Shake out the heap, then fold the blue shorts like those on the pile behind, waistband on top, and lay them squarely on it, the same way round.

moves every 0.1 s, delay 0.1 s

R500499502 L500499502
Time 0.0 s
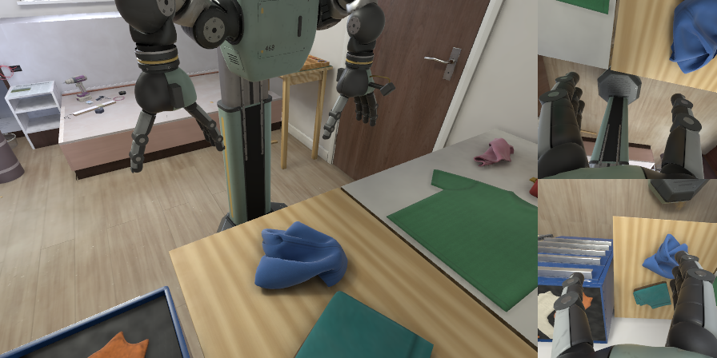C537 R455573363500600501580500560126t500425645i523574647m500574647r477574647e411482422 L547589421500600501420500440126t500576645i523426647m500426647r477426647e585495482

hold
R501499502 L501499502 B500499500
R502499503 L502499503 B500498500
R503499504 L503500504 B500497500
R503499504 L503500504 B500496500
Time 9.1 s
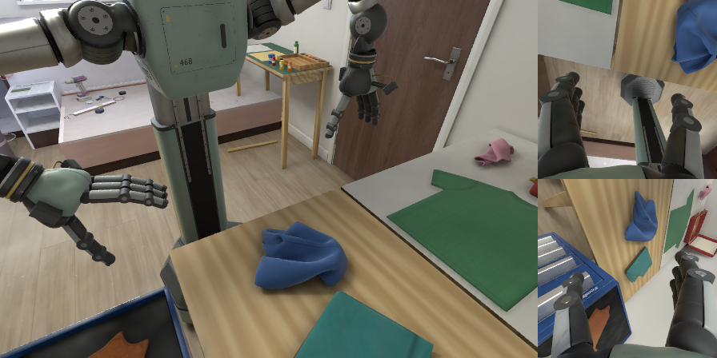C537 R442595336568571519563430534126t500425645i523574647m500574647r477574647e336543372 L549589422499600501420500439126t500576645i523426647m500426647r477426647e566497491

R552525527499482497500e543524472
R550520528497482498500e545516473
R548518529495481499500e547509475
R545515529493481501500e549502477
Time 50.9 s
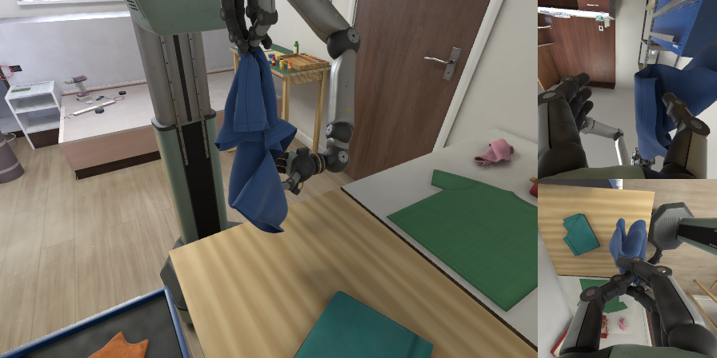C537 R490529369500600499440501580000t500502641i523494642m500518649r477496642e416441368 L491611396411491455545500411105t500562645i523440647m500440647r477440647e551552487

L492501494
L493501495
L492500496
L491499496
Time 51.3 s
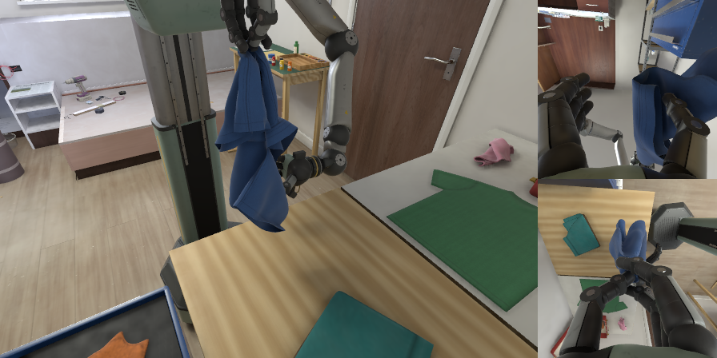C537 R490529369500600500440501580000t500502641i523494642m500518649r477496642e416441368 L488612393411491455545500411105t500562645i523440647m500440647r477440647e550554484

L491499496
L491499496
L491499496
L491499496
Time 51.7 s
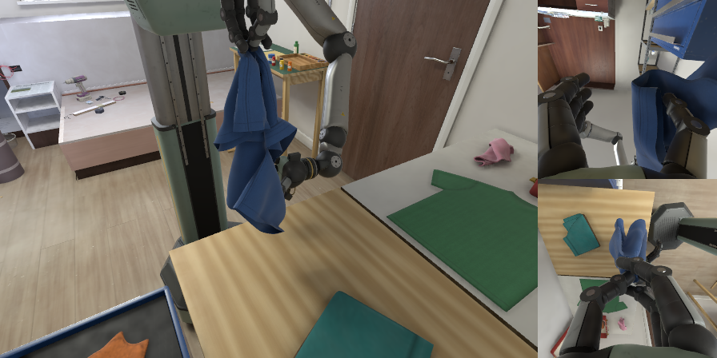C537 R490529369500600499440501580000t500502641i523494642m500518649r477496642e416441368 L484612391411491455545500411105t500562645i523440647m500440647r477440647e548554482

L492499497
L494499499
L496499500
hold
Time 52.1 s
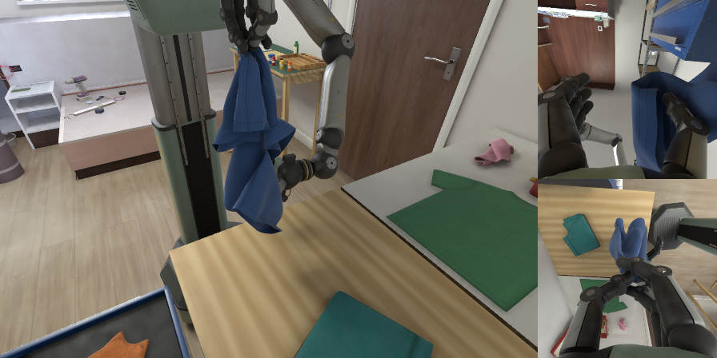C537 R490529369500600500440501580000t500502641i523494642m500518649r477496642e416441368 L481611389411491455545500411105t500562645i523440647m500440647r477440647e547555481

hold
hold
hold
hold
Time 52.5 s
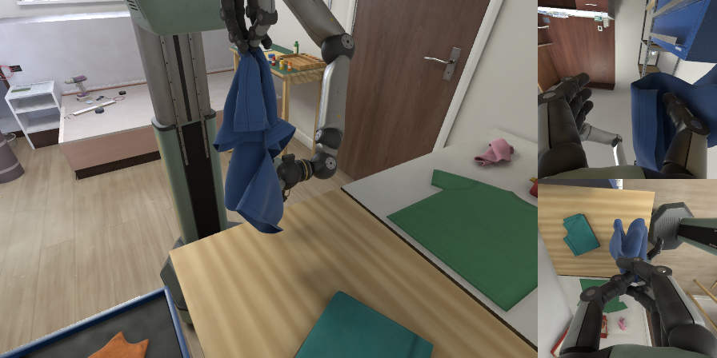C537 R490529369500600500440501580000t500502641i523494642m500518649r477496642e416441368 L481611389411491455545500411105t500562645i523440647m500440647r477440647e547555481

L500499501
hold
hold
hold
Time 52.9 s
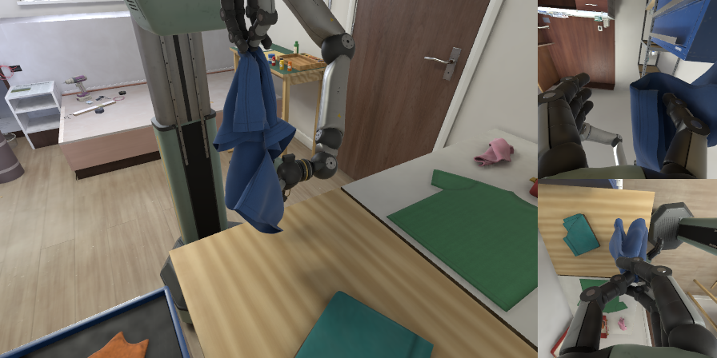C537 R490529369500600500440501580000t500502641i523494642m500518649r477496642e416441368 L481611389411491455545500411105t500562645i523440647m500440647r477440647e547555481

hold
hold
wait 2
L498499501t500498500i500501500m500501500r500501500
L497499502500501500500t500497500i500502500m500502500r500502500
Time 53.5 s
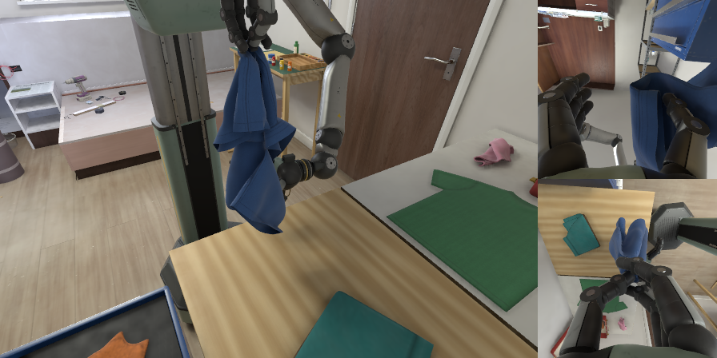C537 R490529369500600500440501580000t500502641i523494642m500518649r477496642e416441368 L481611389411491455545500411105t500562645i523440647m500440647r477440647e547555481

L497499502i500501500m500501500r500501500
Lt500493501i500503501m500503501r500503501
L498498501500501500500t500498500i500503500m500503500r500503500
L497498501t500499500i500502500m500502500r500502500
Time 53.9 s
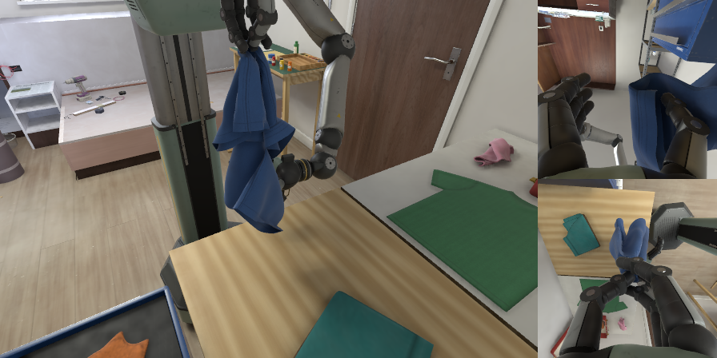C537 R490529369500600500440501580000t500502641i523494642m500518649r477496642e416441368 L481611390411491456544500410100t500559645i523441647m500441647r477441647e547555481

L497499501500501500500t500493501i500505500m500505500r500505500
Lt500499500i500502500m500502500r500502500
L499499501500501500500t500498500i500504500m500504500r500504500
Lt500499499i500504500m500504500r500504500
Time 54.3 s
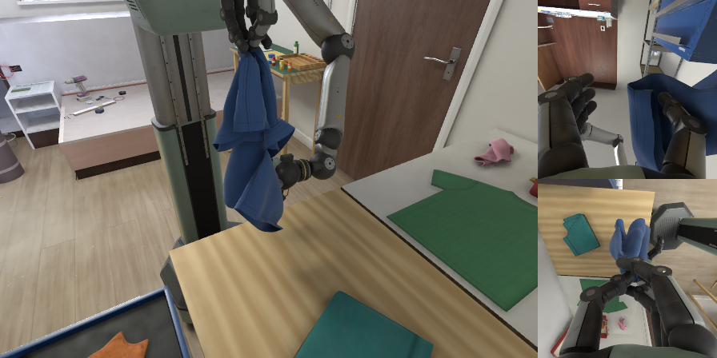C537 R490529369500600500440501580000t500502641i523494642m500518649r477496642e416441368 L480611390410491457543500410091t500555646i523446647m500446647r477446647e547555480

L499499501500502500500t500498500i500504500m500504500r500504500
Lt500497500i500504500m500504500r500504500
L500499500500502499500t500497500i500503500m500503500r500503500
Lt500497500i500504500m500504500r500504500
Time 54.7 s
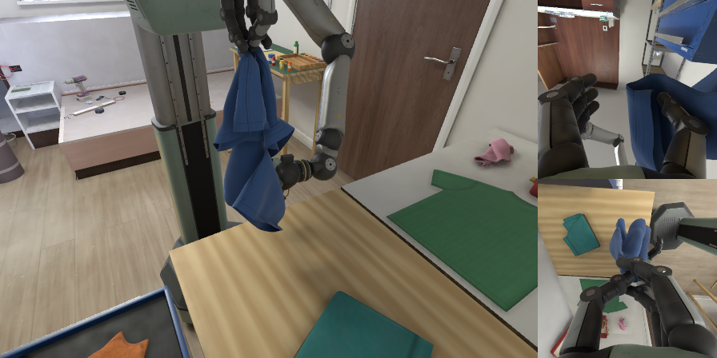C537 R490529369500600500440501580000t500502641i523494642m500518649r477496642e416441368 L480611390409491459541500409086t500554645i523450647m500450647r477450647e546554479

L500499500499502500500t500496500
Lt500496500i500504500m500504500r500504500
L500498499500502500500t500496500
Lt500496500i500504500m500504500r500504500
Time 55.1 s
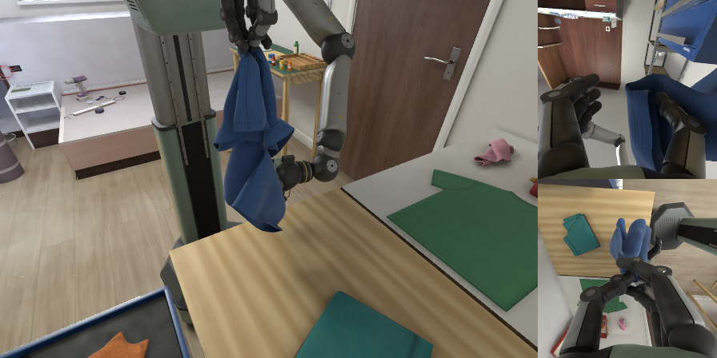C537 R490529369500600500440501580000t500502641i523494642m500518649r477496642e416441368 L480611390408491461539500408079t500550645i523454647m500454647r477454647e546554477

L500499500500502500500
L500500500500502500500t500497500i500504500m500504500r500504500
L500499499500502500500t500497500
L500499500500502500500t500497500i500504500m500504500r500504500
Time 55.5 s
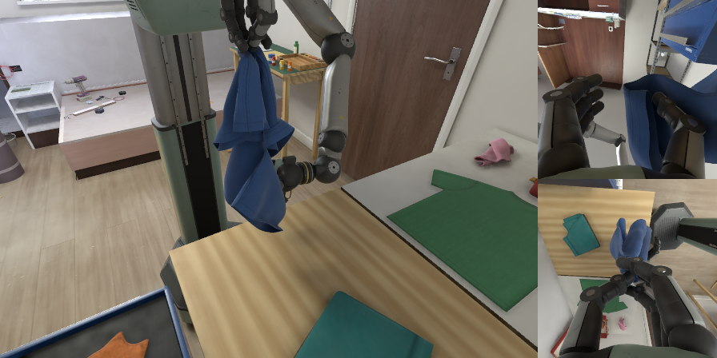C537 R490529369500600499440501580000t500502641i523494642m500518649r477496642e416441368 L480611389407491464536500407072t500547645i523457647m500457647r477457647e545553475

L500499500500502500500t500496500
L501499499500502500500t500496500i500504500m500504500r500504500
L502499499500502500500t500496500i500504500m500504500r500504500
L502499499t500495500i500504500m500504500r500504500
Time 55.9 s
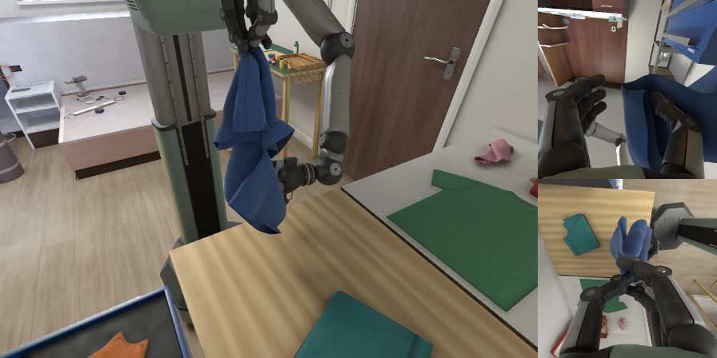C537 R490529369500600499440501580000t500502641i523494642m500518649r477496642e416441368 L481611389406491467533500406064t500543645i523461647m500461647r477461647e545553473

L501499499500502499500t500495500i500503500m500503500r500503500
L501498499t500495500i500504500m500504500r500504500
L502498499500502500500t500495500
L502499499t500498500i500501500m500501500r500501500
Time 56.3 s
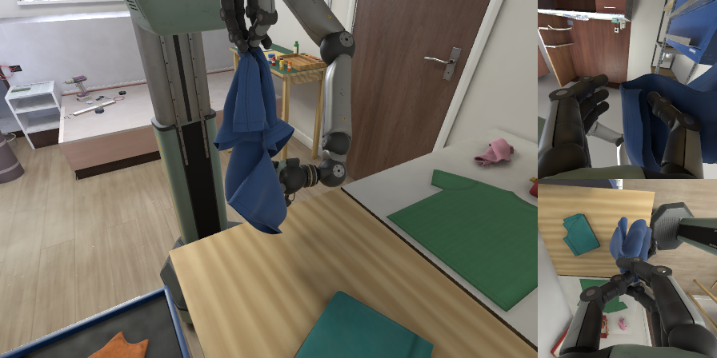C537 R490529369500600500440501580000t500502641i523494642m500518649r477496642e416441368 L482611388405492469531500405055t500538645i523465647m500465647r477465647e544552470

L500499500500501500500t500493498i500504499m500504499r500504499
Lt500498500i500501500m500501500r500501500
Lt500495500i500503500m500503500r500503500
L500499501t500500501i500499500m500499500r500499500
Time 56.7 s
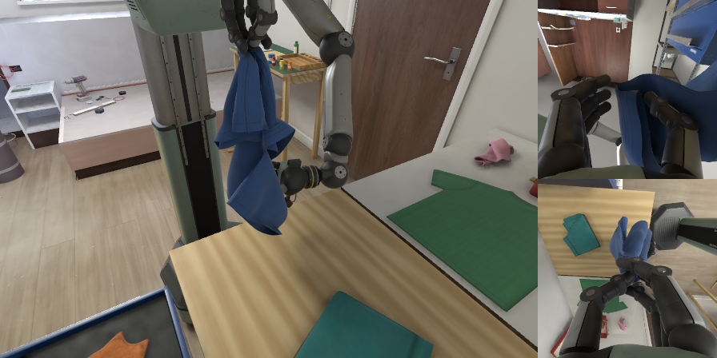C537 R490529369500600500440501580000t500502641i523494642m500518649r477496642e416441368 L482611387405491471529500404047t500533644i523469646m500469646r477469646e543552469

Lt500501500
Li500499500m500499500r500499500
Lt500501500
hold
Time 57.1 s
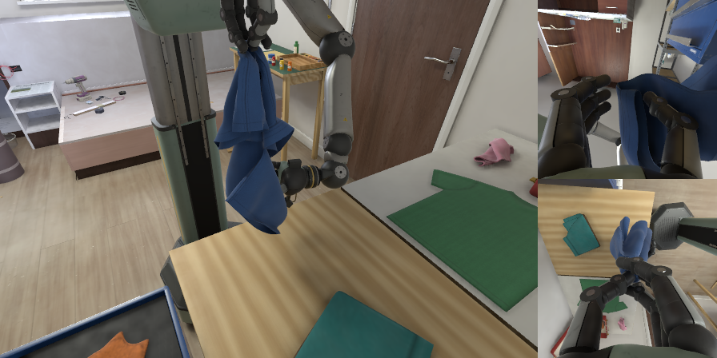C537 R490529369500600500440501580000t500502641i523494642m500518649r477496642e416441368 L483611387405491471529500404048t500533645i523468646m500468646r477468646e543552469

hold
hold
hold
hold
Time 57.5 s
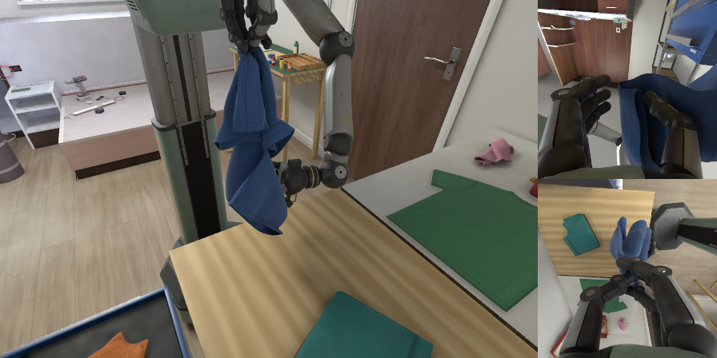C537 R490529369500600500440501580000t500502641i523494642m500518649r477496642e416441368 L483611387405491471529500404048t500534645i523468646m500468646r477468646e543552469

hold
hold
hold
hold
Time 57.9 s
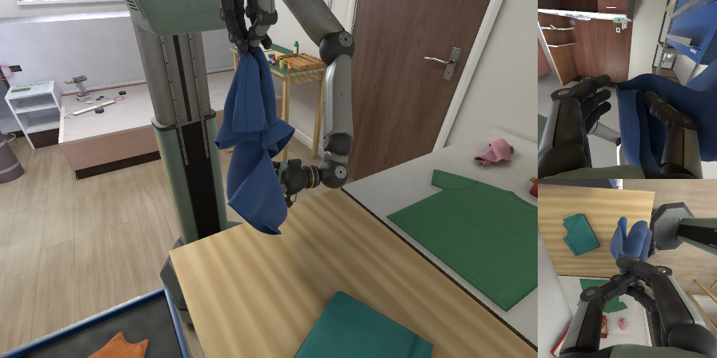C537 R490529369500600500440501580000t500502641i523494642m500518649r477496642e416441368 L483611387405491471529500404048t500534645i523468646m500468646r477468646e543552469

hold
hold
hold
hold
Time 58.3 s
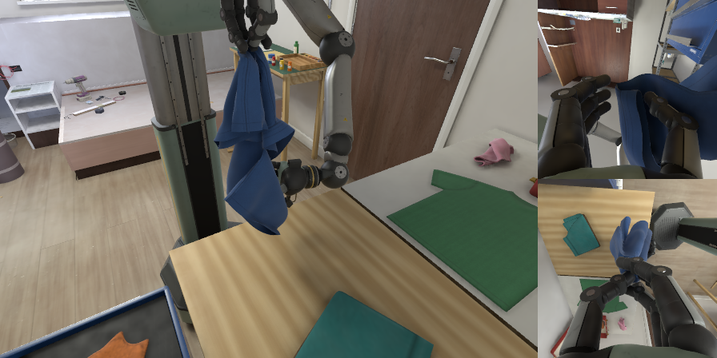C537 R490529369500600500440501580000t500502641i523494642m500518649r477496642e416441368 L483611387405491471529500404048t500534645i523468646m500468646r477468646e543552469

hold
hold
hold
hold
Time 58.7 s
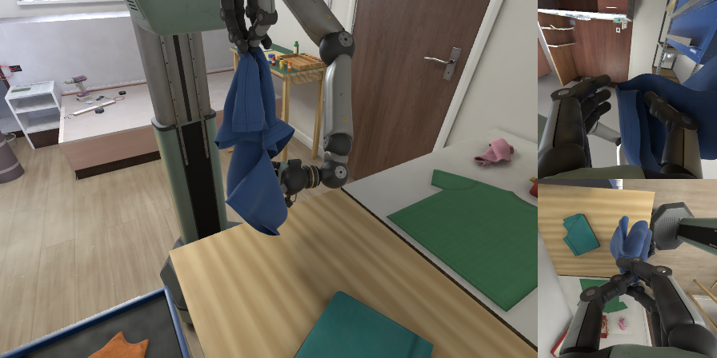C537 R490529369500600500440501580000t500502641i523494642m500518649r477496642e416441368 L483611387405491471529500404048t500534645i523468646m500468646r477468646e543552469

hold
hold
hold
hold
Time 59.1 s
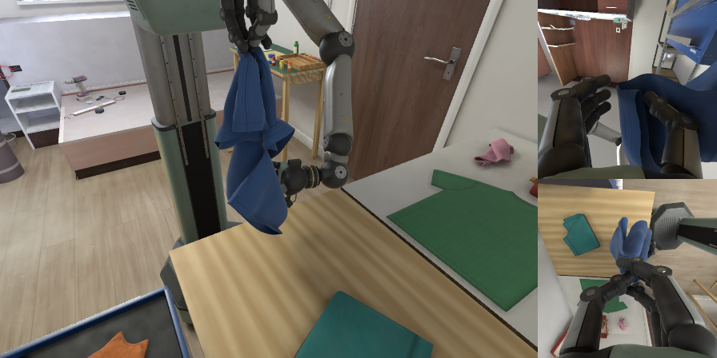C537 R490529369500600500440501580000t500502641i523494642m500518649r477496642e416441368 L483611387405491471529500404047t500533645i523468646m500468646r477468646e543552469

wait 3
Lt500499500i500501500m500501500r500501500
Lt500498500
L499499501t500494499i500503500m500503500r500503500
Lt500498500i500502500m500502500r500502500
Lt500496499i500502500m500502500r500502500
L498499501t500500501
Lt500500501i500500501m500500501r500500501
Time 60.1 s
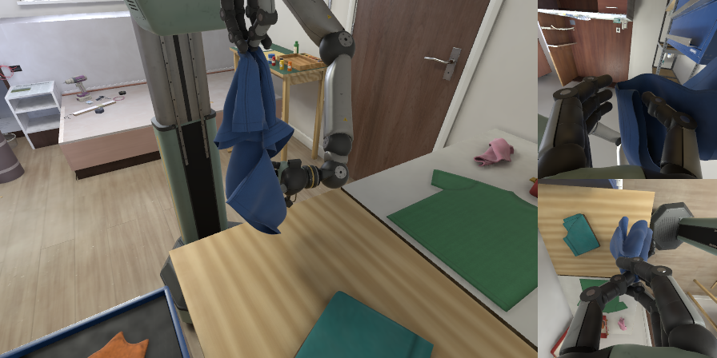C537 R490529369500600500440501580000t500502641i523494642m500518649r477496642e416441368 L483611387405491471529500404042t500530645i523470646m500470646r477470646e543552469

Lt500494499i500503500m500503500r500503500
Lt500499500i500501500m500501500r500501500
Lt500498500i500501500m500501500r500501500
Li500501500m500501500r500501500
hold
L499499500t500496499i500503499m500503499r500503499
Lt500499500i500501500m500501500r500501500
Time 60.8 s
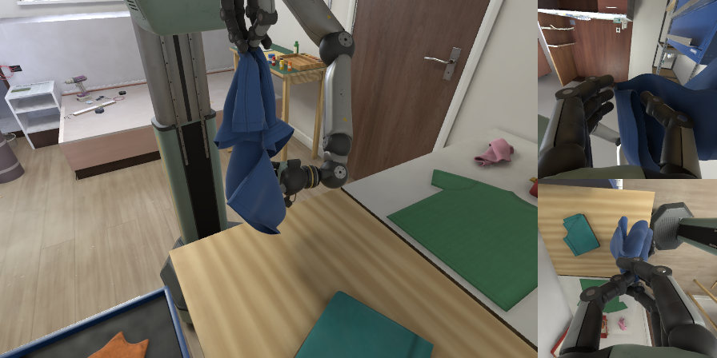C537 R490529369500600500440501580000t500502641i523494642m500518649r477496642e416441368 L482611387405491471529500404037t500528645i523472647m500472647r477472647e543552469

Lt500499500
Lt500495499i500502500m500502500r500502500
Lt500498500
Lt500500501
L498499501t500497500i500502500m500502500r500502500
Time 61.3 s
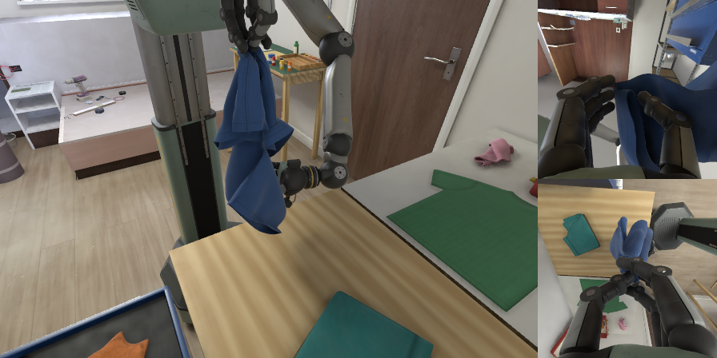C537 R490529369500600500440501580000t500502641i523494642m500518649r477496642e416441368 L482611387405491471529500404031t500524644i523475646m500475646r477475646e543552469

Lt500500501i500501500m500501500r500501500
Lt500499500i500503500m500503500r500503500
Lt500496499i500502500m500502500r500502500
Lt500491497i500504499m500504499r500504499
Lt500486495i500506498m500506498r500506498
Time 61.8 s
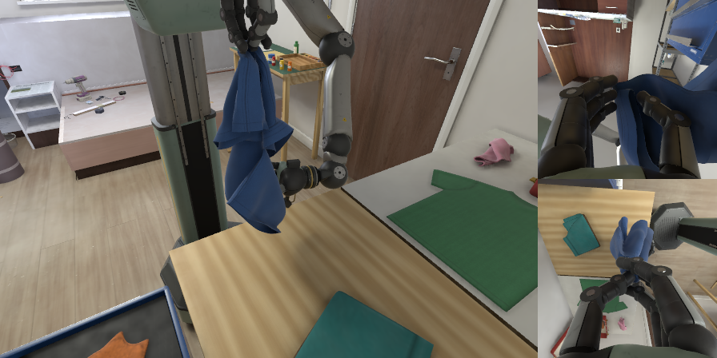C537 R490529369500600500440501580000t500502641i523494642m500518649r477496642e416441368 L482611387405491471529500404026t500522645i523478646m500478646r477478646e543552469

Lt500483494i500509498m500509498r500509498
L499499501t500483493i500509497m500510497r500509497
Lt500487495i500508498m500508498r500508498
L498499501t500491497i500507499m500507499r500507499
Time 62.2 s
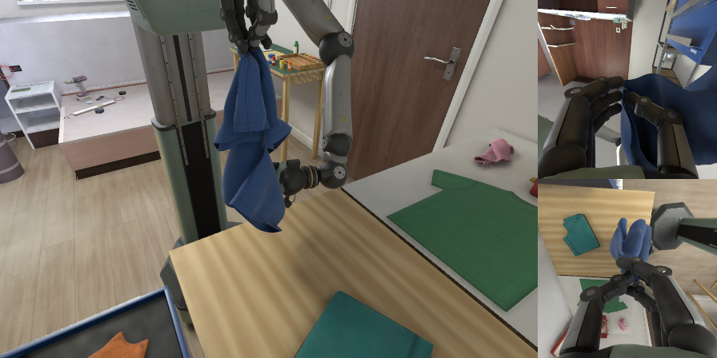C537 R490529369500600500440501580000t500502641i523494642m500518649r477496642e416441368 L482611387405491471529500404001t500505639i523487644m500486644r477487644e543552469

Lm500507499
L498499501t500493497i500505499m500509497r500504499
Lt500492497i500504499m500511497r500504499
hold
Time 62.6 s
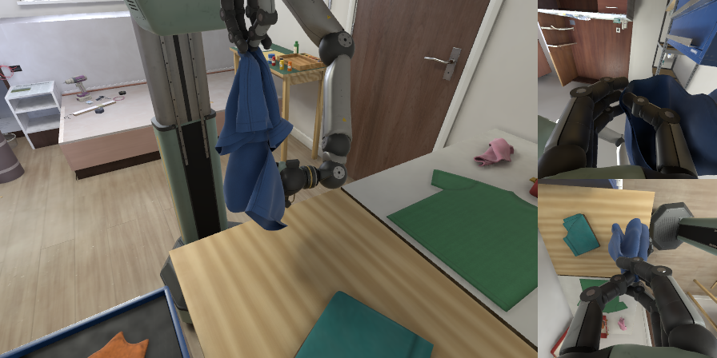C537 R490529369500600500440501580000t500502641i523494642m500518649r477496642e416441368 L481611387405491471529500404000t500502639i523493643m500485645r477492643e543552469

L499499501i500503500r500503500
Lt500491496i500503500m500513496r500503500
Lr500504500
L499499501t500490495i500503499m500514495r500504499
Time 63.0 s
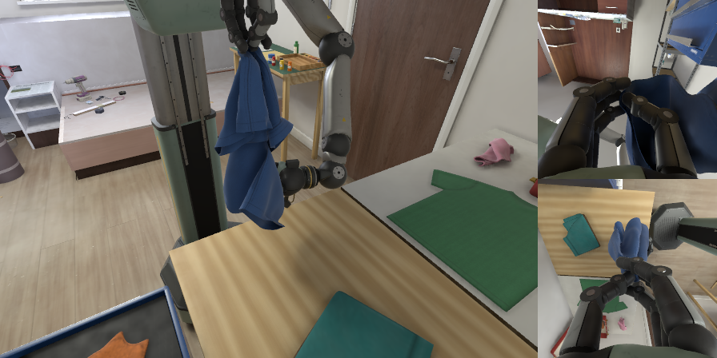C537 R490529369500600500440501580000t500502641i523494642m500518649r477496642e416441368 L481611387405491471529500404000t500501640i523496643m500485647r477495643e543552469

hold
Lt500490495i500502499m500515495r500503499
Li500502500
Lr500503499
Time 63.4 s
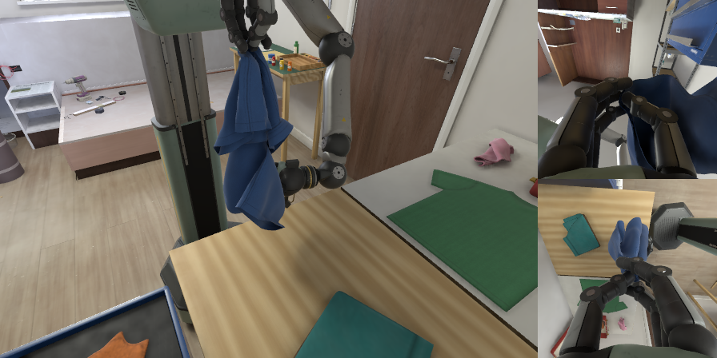C537 R490529369500600500440501580000t500502641i523494642m500518649r477496642e416441368 L481611387405491471529500404000t500501640i523498642m500484647r477497643e543552469

Lt500489495i500502500m500516495r500503499
Lt500489494
Lm500517494r500503499
Lt500489494i500501500m500518494r500504499
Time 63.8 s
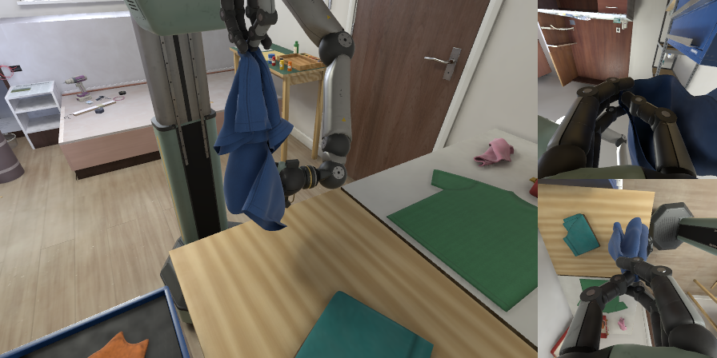C537 R490529369500600500440501580000t500502641i523494642m500518649r477496642e416441368 L481611387405491471529500404000t500500641i523500642m500484648r477497643e543552469

hold
Li500501500
Lt500488493m500518493r500504498
Li500501500
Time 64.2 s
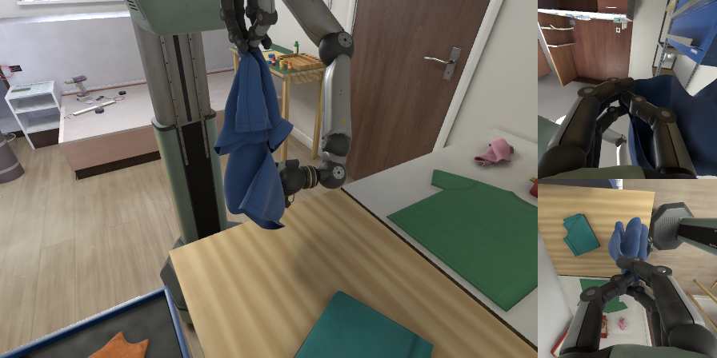C537 R490529369500600500440501580000t500502641i523494642m500518649r477496642e416441368 L481611387405491471529500404000t500500641i523501642m500484648r477498644e543552469

hold
L499499501
Lt500487493
hold
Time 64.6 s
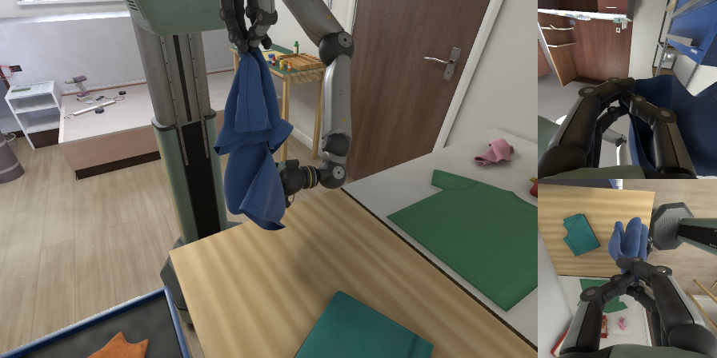C537 R490529369500600499440501580000t500502641i523494642m500518649r477496642e416441368 L481611387405491471529500404000t500500641i523501642m500484648r477499643e543552469

Li500501500m500519493
hold
Lr500504499
hold
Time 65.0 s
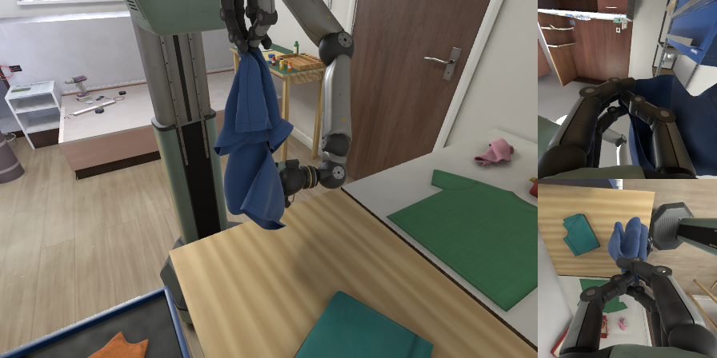C537 R490529369500600499440501580000t500502641i523494642m500518649r477496642e416441368 L481611387405491471529500404000t500500641i523502642m500484648r477499643e543552469

hold
R496502499 L503496502500499498500t500487492r500504498
R493505496 L507493504501499496500
R489509494 L512489507503498493500
R486512492 L514486509504497491500i500501499
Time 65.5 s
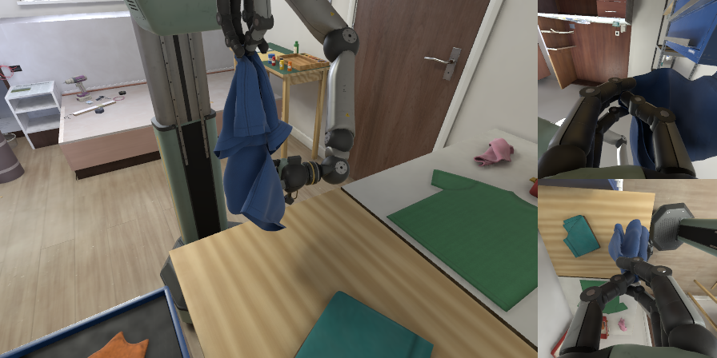C537 R488530367500600499440501580000t500502641i523494642m500518649r477496642e415442367 L483609388405496470530500405000t500499641i523502642m500484649r477502642e546550470

R484515490 L517483510504496489500m500520493
R483516490 L517482510504496488500
R484517490 L518481509504496488500
R485518491 L517480509505496488500m500521492
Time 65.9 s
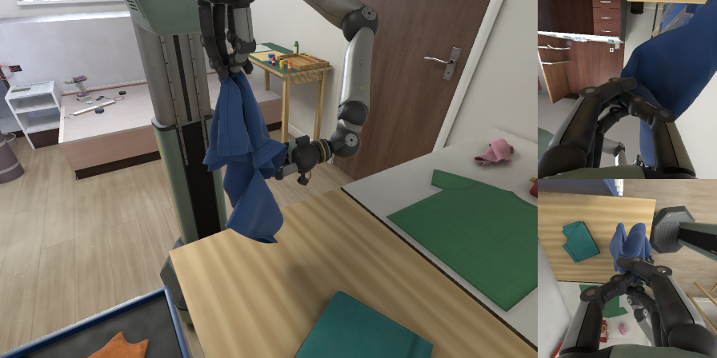C537 R482538362500600500440500580000t500502641i523494642m500518649r477496642e410445364 L491603391408514464537501407000t500499641i523503641m500483649r477503642e560538479

R487518492e495507494 L516480509505496488500
R489517493 L515479508504496488500
R491517496 L513479508504496488500
R494517498 L512479507505497488500
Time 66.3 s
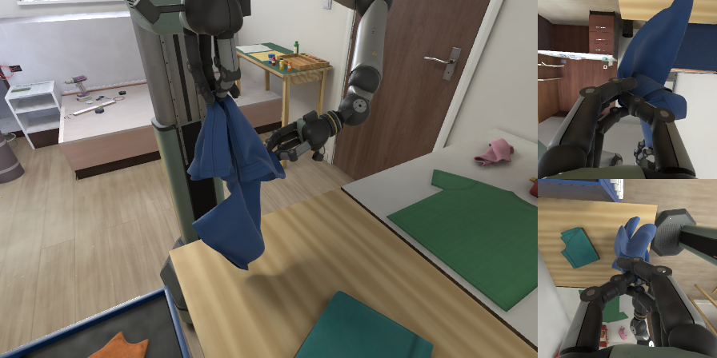C537 R477546359500600500440500580000t500502641i523494642m500518649r477496642e406449360 L498595395415533460543500410000t500499641i523503641m500483649r477503642e569525488

R496517499501500499500 L511478506506497488500
R498518500502500497500 L510478505507497488500
R498518500502500496500 L510478504508497487500e507468501
R497518500502500496500 L509478504508497487500
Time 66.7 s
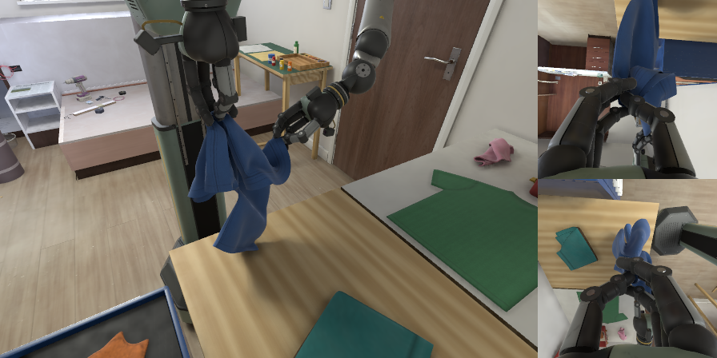C537 R476554358503600502440500580000t500502641i523494642m500518649r477496642e404454357 L504586397424551460548501412000t500499641i523503641m500483649r477503642e574512493

R497518501503500496500 L508477504507497488500
R497518502503500496500 L508476504507497488500
R498518502503500495500 L508476504508497487500
R498518502503500495500e495512495 L507475504508498487500
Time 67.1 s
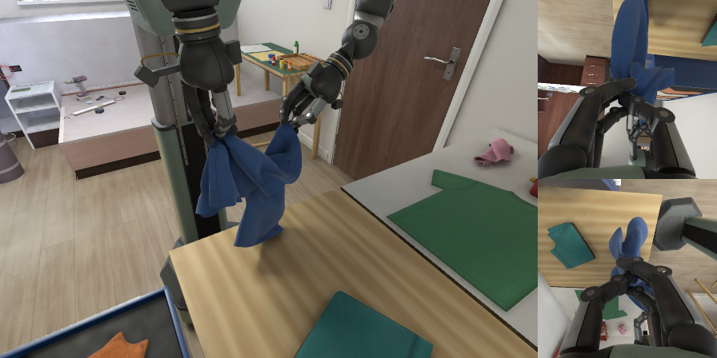C537 R476562358508599506440500580000t500502641i523494642m500518649r477496642e401460354 L508577399438569463552502415000t500499641i523503641m500483649r477503642e576500494

R497518502503500496500e496512495 L506475503508498488500
R497518502502500496500 L506475502508497488500
R497519502502500496500 L506475503508497487500
R497518502503500496500 L505475502507497487500
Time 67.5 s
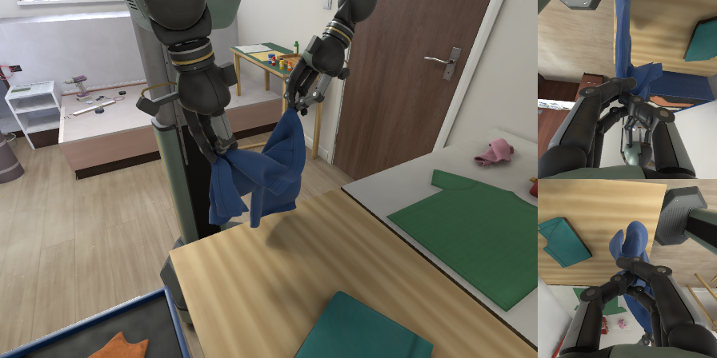C537 R475571359514598510440500580000t500502641i523494642m500518649r477496642e397466352 L512566400453583470556502417000t500498640i523503641m500483649r477503642e575488490

R497517502503500496500e492520495 L503475501507497488500
R498515502502500496500e492522495 L502478501506497490500
R498512502502500497500e494517496 L502483501505498492500
R498508502e498510498 L501488501504499494500
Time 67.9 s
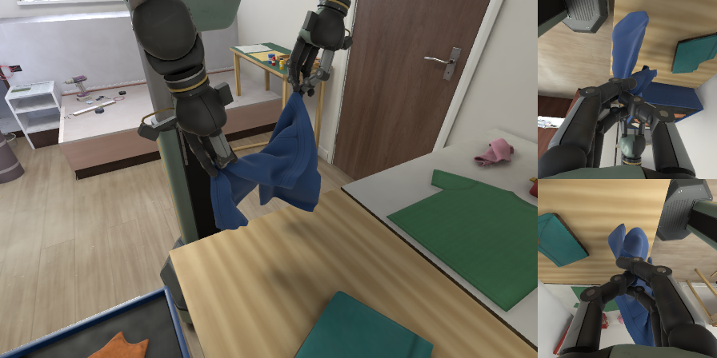C537 R474578360520597515440500580000t500502641i523494642m500518649r477496642e393474350 L514557400469592477560500420000t500498640i523503641m500483649r477503642e572476483

R499504501 L501493502
L500497502
hold
hold
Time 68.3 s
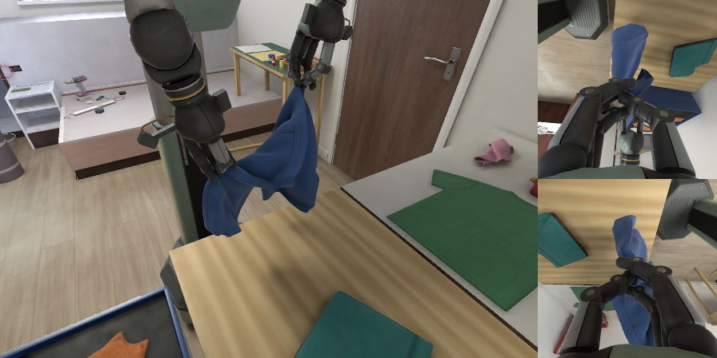C537 R474580360520597515440500580000t500502641i523494642m500518649r477496642e392477349 L515555400473594479560500420000t500498640i523503641m500483649r477503642e570472480

hold
hold
hold
hold
